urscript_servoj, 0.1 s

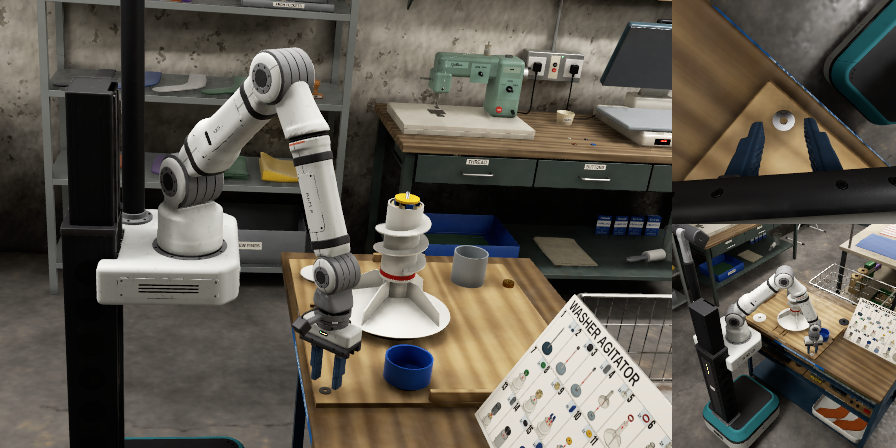R joints 55 40 116 0 25 -102, 330 -387 43, 0 0 -100, -73 69 0, 38. Torso joints 513. Base. Camera 88 -1752 917, 16 91 -37, 99 -13 9
servoj([0.9620, 0.6926, 2.0212, 0.0028, 0.4293, -1.7775])
rq_move(166)
set_torso([0.513])
set_base([0.000, 0.000, 0.0000])

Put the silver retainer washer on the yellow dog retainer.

servoj([0.9619, 0.7215, 2.0179, 0.0029, 0.4031, -1.7773])
